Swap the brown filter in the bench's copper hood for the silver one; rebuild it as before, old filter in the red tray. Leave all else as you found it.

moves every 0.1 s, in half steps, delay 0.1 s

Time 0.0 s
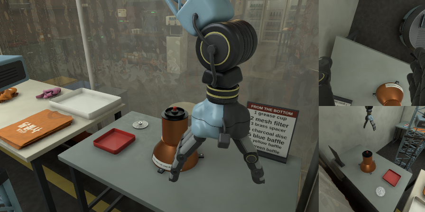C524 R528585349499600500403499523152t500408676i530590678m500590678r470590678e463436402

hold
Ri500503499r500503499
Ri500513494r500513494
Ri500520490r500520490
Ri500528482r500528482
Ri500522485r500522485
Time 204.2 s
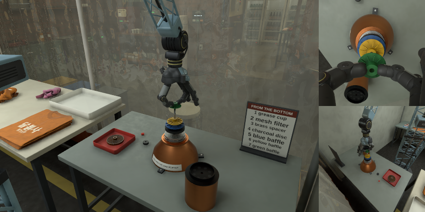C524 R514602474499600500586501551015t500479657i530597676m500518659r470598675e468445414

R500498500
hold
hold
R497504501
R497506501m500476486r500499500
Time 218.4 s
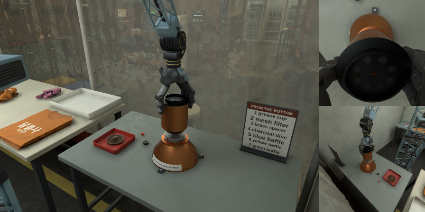C524 R513603474501600500586499551113t500432677i530562679m500569678r470562679e468445415

R500522500e508516510
R498508499e501504505
Re501500503
hold
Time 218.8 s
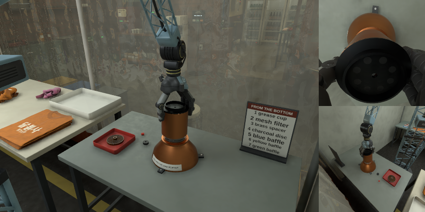C524 R513610474501600500586499551113t500432677i530562679m500569678r470562679e470450416

hold
hold
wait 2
R497494501
hold
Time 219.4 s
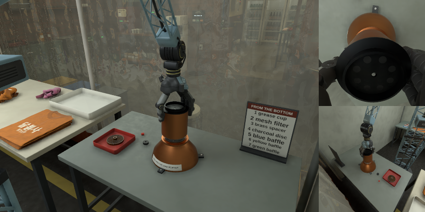C524 R513611474501600500586499551113t500432677i530562679m500569678r470562679e470450416

hold
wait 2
R500498500501500498500
R500500500502500497500
R498504499503500495500
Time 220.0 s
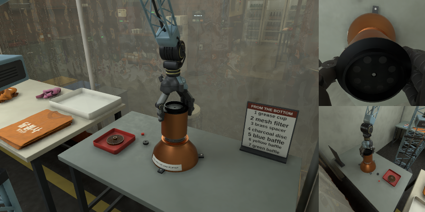C524 R513610474502600501586498551113t500432677i530562679m500569678r470562679e470449416

R497504501
R497506501
R498506499
R499508497
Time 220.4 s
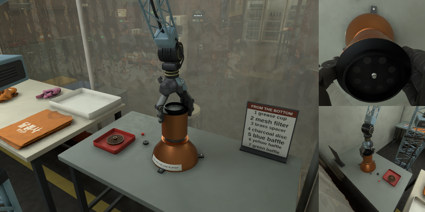C524 R513612474504600502586496551113t500432677i530562679m500569678r470562679e470449417

R500508500
R500508500501500498500
R499508502
R498508499
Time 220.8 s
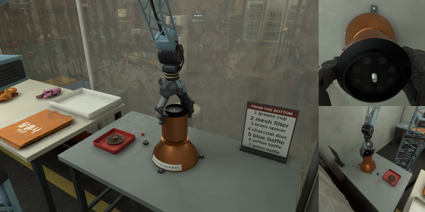C524 R513614474504600502586495551113t500432677i530562679m500569678r470562679e470451418

R498508499t500525499i500488500
R500506500
R500506500
R500506500
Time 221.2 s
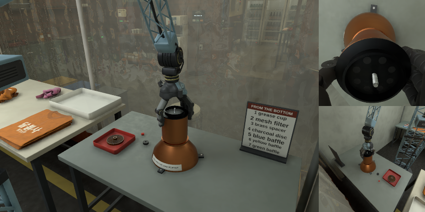C524 R513616474505600502586495551113t500432676i530562679m500569678r470562679e471452419

R498506499
hold
hold
hold
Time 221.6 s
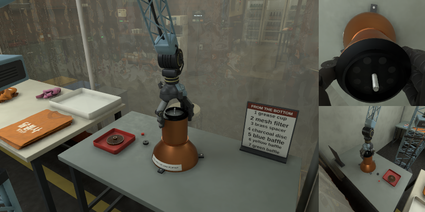C524 R513618474505600502586495551113t500432676i530562679m500569678r470562679e471453420

R498500499t500519500i500491500m500483500r500491500
Rt500506500i500497500m500494500r500497500
Rt500499500i500501500m500501500r500501500
hold
Rt500499500i500501500m500501500r500501500
Ri500501500r500501500
Rt500497500i500503500m500502500r500503500
Rt500493500i500509500m500506501r500508500
Rt500491500i500512500m500510501r500512500
Rt500494500i500509499m500506500r500509499
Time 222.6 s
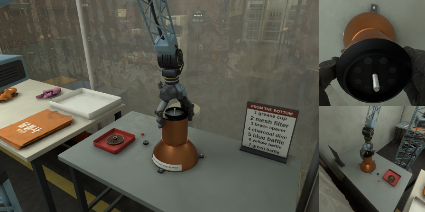C524 R513618474505600502586495551122t500428676i530567679m500573678r470567679e471453420

Ri500504499m500501500r500504499
Rm500497500
R500498500m500497500
R502490501m500497500
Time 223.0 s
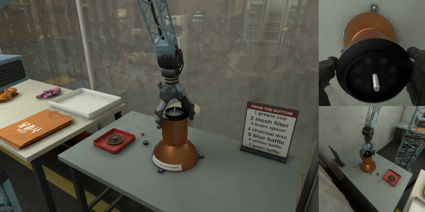C524 R513618474505600502586495551133t500422676i530575678m500578678r470575678e471453420

R502478501499500502500
R502456501498500503500t500501500
R502438501497500505500
R501428503
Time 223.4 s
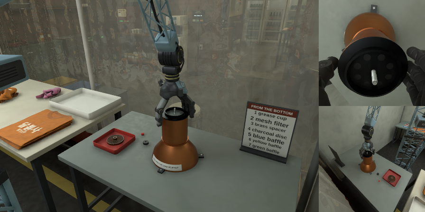C524 R513614474504600502586496551131t500422676i530576678m500576678r470575678e470451418

R502432501498500503500e486466473
R502448501498500503500e490476475
R503466499e493486484
R500484500500500504500e497494493
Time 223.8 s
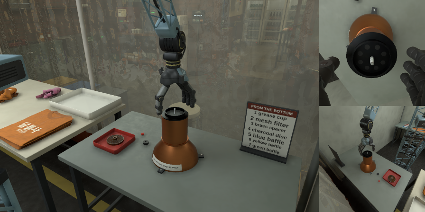C524 R513601474502600500586498551130t500423676i530576678m500576678r470575678e467443414

Re499500497
hold
hold
hold
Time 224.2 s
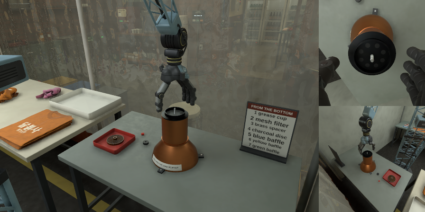C524 R513599474500600500586500551130t500423676i530576678m500576678r470575678e467443413

Rt500499500i500503500m500501500r500503500
Rt500495501i500514498m500504501r500515497
Rt500490501i500533490m500510501r500534490
Rt500490501i500536486m500512500r500536486
Rt500490499i500533483m500510499r500533482
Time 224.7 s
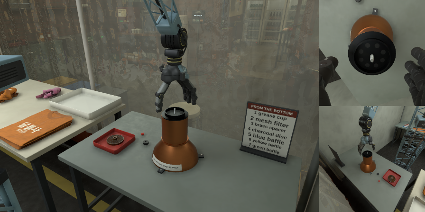C524 R513599474500600500586500551139t500418677i530590676m500581679r470590676e467443413

Ri500520487r500519487
Rt500496499r500511492
Ri500503497r500504497
Ri500502498r500502499
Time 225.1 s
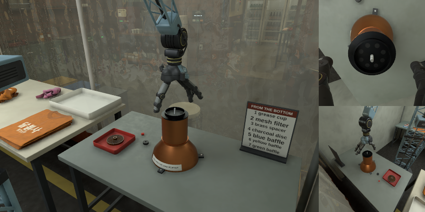C524 R513599474500600500586500551152t500408676i530623658m500591678r470623658e467443413

R495496504t500505500i500502498m500496500
R488492509500498500500t500508500m500492500
R470486522500494500500t500511500m500490500
R451480538500488500500t500511500m500490500e484474523
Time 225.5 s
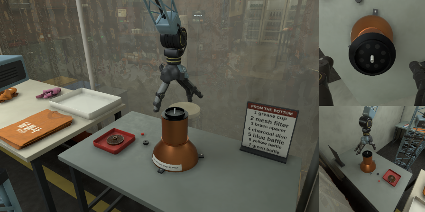C524 R512598475500600500586500552147t500413676i530622659m500584678r470625657e466441414

R433488553500484500500t500510500m500490500e484478535
R423512561498480499500t500508500m500489500e488492547
R427546559500480500500t500506500m500489500
R438572551500480500500t500505500m500489500
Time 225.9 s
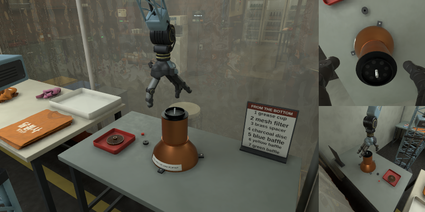C524 R501597484500600500580500560126t500424676i530622659m500573678r470625657e464439420

R450590540500482500500t500506500m500489500
R457600532500482500500t500507500m500488500e518562563
R459602529500482500500t500508499m500488500e517568560
R462602528501484498500t500509499m500488500e514572562
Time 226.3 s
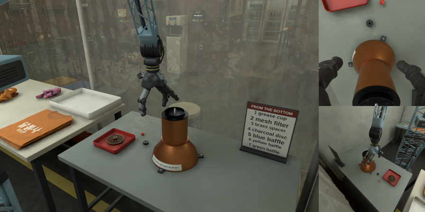C524 R490613493500600500572500570106t500430676i530622659m500560678r470625657e466448433

R461602530501484498500t500509500m500489500e509572566
R460602532501484498500t500509500m500488500e505574569
R464598528500484500500t500509500m500488500e499570567
R468590525500486500500t500509500m500488500e495568562
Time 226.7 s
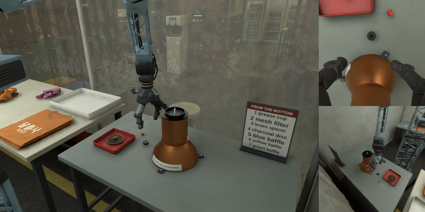C524 R482634499500600500563500578083t500439676i530622659m500546678r470625657e468463445

R475574518501490498500t500509500m500489500e495554546
R485550510501494498500t500510500m500495500e496540533
R496528502t500511500m500496500
Rt500512500
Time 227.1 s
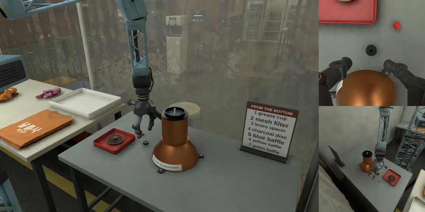C524 R477649502500600500557500582060t500449676i530622659m500533678r470625657e468475455

R499502502t500512500
Rt500503500m500495499
Rt500513497i500499500m500478493r500497502
R501500498t500502500i500503497m500501500r500500499
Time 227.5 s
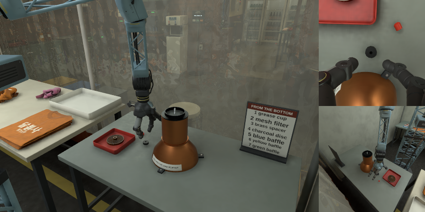C524 R477651503500600500557500582046t500461676i530622659m500531678r470625657e468476456

R498508499t500502500m500504501r500501499
R498518499t500500501i500505496m500512503
R495536501i500505496
R494550499i500504496
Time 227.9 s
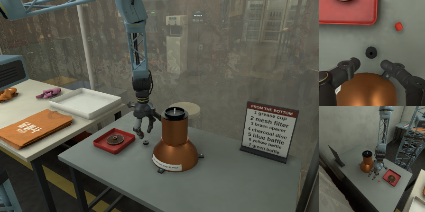C524 R477652503500600500557500582041t500465676i530621660m500529677r470625657e468477457

R496554500t500501500i500502498
R497546501i500502498
R500532500i500504496
R500522500
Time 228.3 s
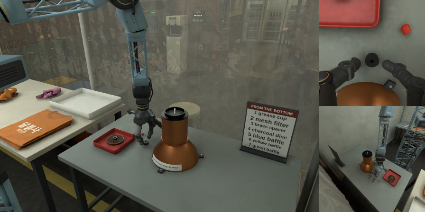C524 R476662503500600500557500582042t500466676i530622659m500531678r470625657e468486460

R500510500
hold
hold
Rt500502500i500502498m500499500
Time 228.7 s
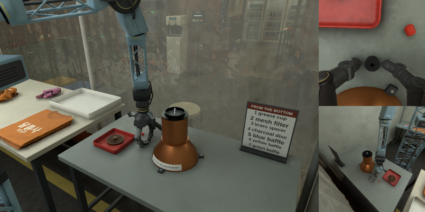C524 R476665503500600500557500582042t500466676i530622659m500531678r470625657e467488461

Rt500505500m500496500
Rt500508500m500492500
Rt500505500m500496500
Rt500505500m500496500
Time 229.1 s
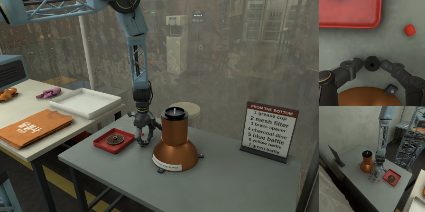C524 R476665503500600500557500582032t500471676i530621660m500526678r470625657e467488461

Rt500501500m500499500
Rt500513496i500501499m500481493r500496503
Rt500525489i500498502m500462482r500493506
Rt500534484i500494505m500452472r500493506
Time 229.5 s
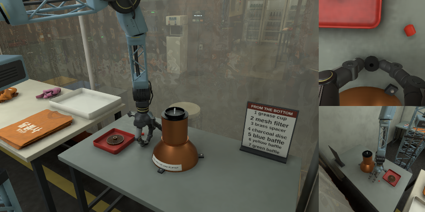C524 R476665503500600500557500582025t500474675i530621661m500523677r470623659e467488461

Ri500492506r500492506
Ri500492506m500453473r500492506
Ri500493505r500492506
Ri500494504r500492505
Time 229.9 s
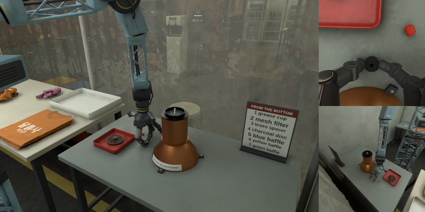C524 R476665503500600500557500582023t500476675i530612667m500522677r470613666e467488461

Ri500495503r500492505
R500496500i500496503r500492505
R500490500i500496502r500492505
R500486500
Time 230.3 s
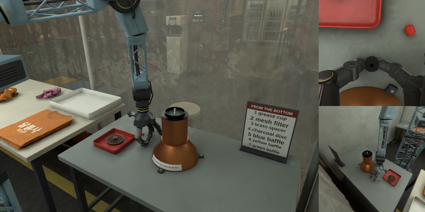C524 R476665503500600500557500582023t500476675i530607671m500522677r470604672e467488461

R500484500t500531485i500499500m500454474
R500482500i500497501e505488489
R500480500i500495502
R500472500500496500500
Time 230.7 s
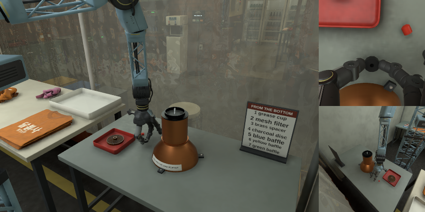C524 R476661503500600500557500582023t500476674i530603673m500522677r470599675e467485461

R501460498500490500500i500494503m500453473
R504448498500478500500
R509440494500460500500
R510434492500444500500
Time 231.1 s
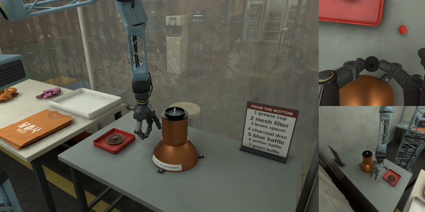C524 R476653502501600500548500588023t500476674i530596676m500522677r470599675e468479457

R512426491499434502500e521456424
R512420491499430502500e521460419
R513418489500428500500e517458419
R513418489500428500500e511456425
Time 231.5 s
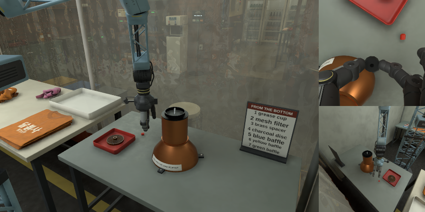C524 R479638501500600500504500600023t500476674i530595676m500522677r470599675e471470445

R511420490500428500500e509462428
R512418491499426502500e506464429
R513420489499426502500e504466432
R513420489500428500500e502470436
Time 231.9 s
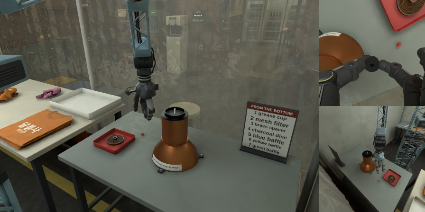C524 R481622499500600500454500589023t500476674i530595676m500522677r470599675e473461430

R513422489500428500500e499468436
R517424487500428500500e498474438
R522432483500426500500e501482437
R528442477500426500500e502492438
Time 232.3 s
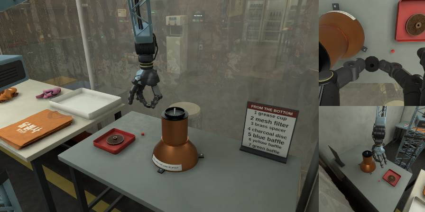C524 R484606496500600500417500556023t500476674i530595676m500522677r470599675e472455417

R536452472500428500500e503498437
R543462468500428500500e505508438
R552470461498428499500e507514439
R558480455498426499500e508522437
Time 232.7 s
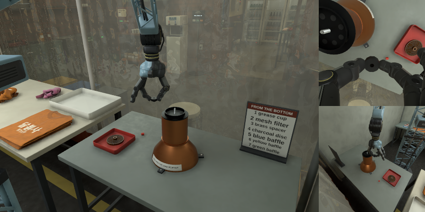C524 R492597490500600500400500508023t500476674i530595676m500522677r470599675e473454404

R561486453500428500500e508526437
R562492451500428500500e509530440
R565492451500428500500e507530443
R558496455500434500500e506530452
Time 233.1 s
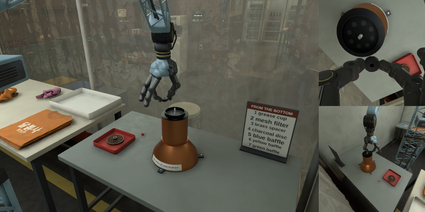C524 R504594481499600500409499458023t500476674i530595676m500522677r470599675e475459392

R549500462501446498500e504526463
R532510475499464497500e505522477
R517522487499480497500
R505522499
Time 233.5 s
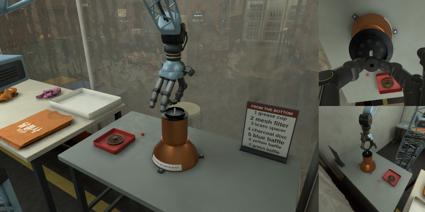C524 R513595474500600500428500431023t500476674i530595676m500522677r470599675e476464383

R502514501500498500500
hold
hold
hold
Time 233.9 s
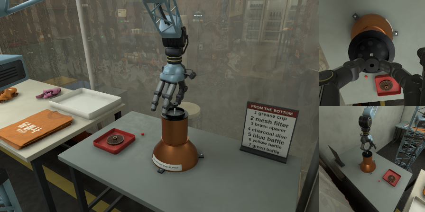C524 R514597474500600500429500429023t500476674i530595676m500522677r470599675e476467383

R500500500
R500502500
R501506498
R501510498
R501512498
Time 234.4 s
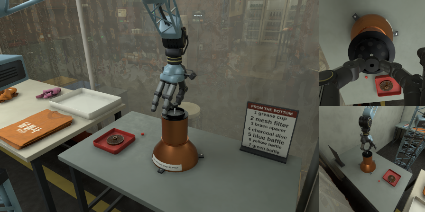C524 R514598474500600500429500429023t500476674i530595676m500522677r470599675e476467384

R500510500
R499510502
R499512502
R500512500
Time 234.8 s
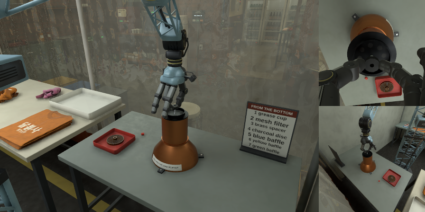C524 R514600474500600500429500429023t500476674i530595676m500522677r470599675e477468384

R500512500
R498512499
R498512499
R500512500
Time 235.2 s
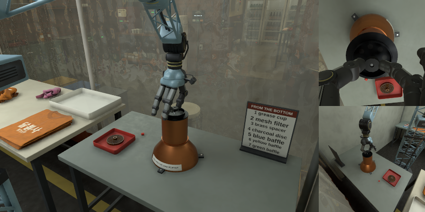C524 R514603474500600500429500429023t500476674i530595676m500522677r470599675e477470385

R500512500
R500512500
R500510500
R500500500
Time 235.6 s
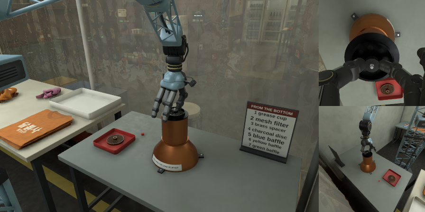C524 R514605474500600500429500429023t500476674i530595676m500522676r470599675e478471385

hold
hold
hold
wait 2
R501500498500506500500
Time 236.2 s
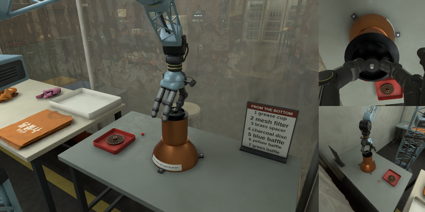C524 R514605474499600500429499429023t500476674i530595676m500522676r470599675e478471386

R500500500500536500500e496480514
R498500499500568500500e488440551
R498502499500588500500e475406590
R500500500500596500500e467400611
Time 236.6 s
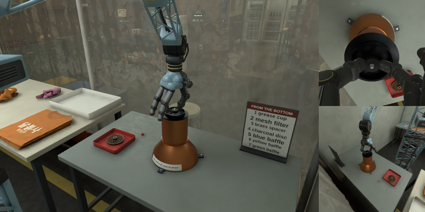C524 R514605474499600500411499454023t500476674i530595676m500522676r470599675e477466390

R500500500500600500500
R500500500500602500500
R501500498500602500500
R500500500498604499500
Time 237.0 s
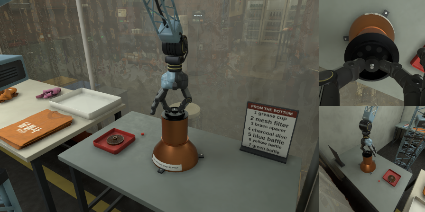C524 R514605474499600501402499521023t500476674i530595676m500522676r470599675e472451407

R502500501498604499500
R502500501500604500500
R502500501500606500500
R503500499500610500500
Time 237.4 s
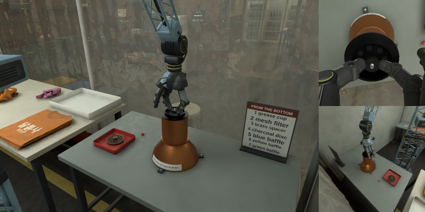C524 R514605474500600501441499581022t500476674i530595676m500522676r470599675e468446417

R503500499500612500500
R503500499500612500500
R503500499500612500500
R503500499499614502500
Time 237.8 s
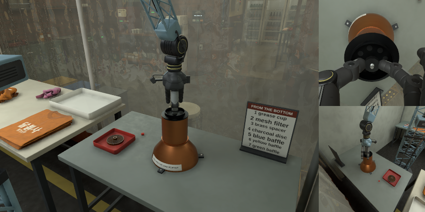C524 R514605474500600501515499599022t500476674i530595676m500522676r470599675e464442428

R503500499499614502500e478492555
R503502499499614502500
R503502499498614499500
R503500499498614499500
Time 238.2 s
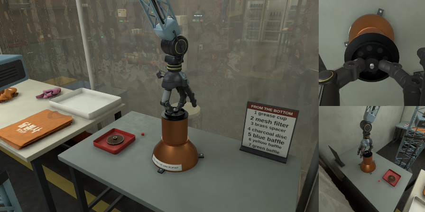C524 R514605474500600501581500559022t500476674i530595676m500522676r470599675e459440439

R503502499500614500500
R501502498500614500500e478502548
R502502497500614500500
R502502497499612502500
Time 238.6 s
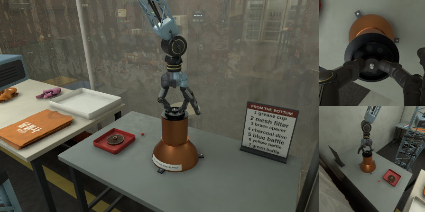C524 R514605474501600500599499483022t500476674i530595676m500522676r470599675e454439450

R501502498499612502500
R501502498500614500500
R501502498500614500500t500529487i500499500m500457477
R499502497500614500500t500514495m500479492
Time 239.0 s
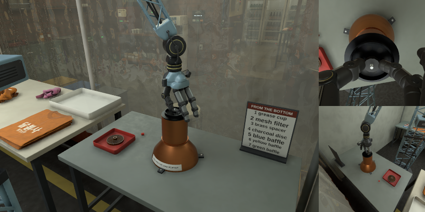C524 R514605474501600500557500418022t500476674i530595676m500522676r470599675e449441461

R499502497499612502500t500499500i500501500m500499500
R501502498500582500500i500501500m500501500
R500502500500540500500
Rt500500499
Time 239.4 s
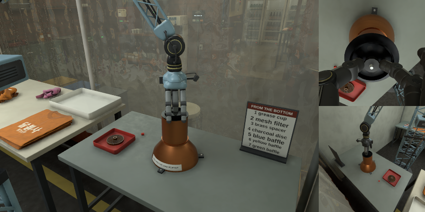C524 R514605474500600500495500400027t500474675i530596676m500524677r470599675e444444471

Rt500499500m500501500
R498502499t500499500
Rt500499500
hold
R498502499
hold
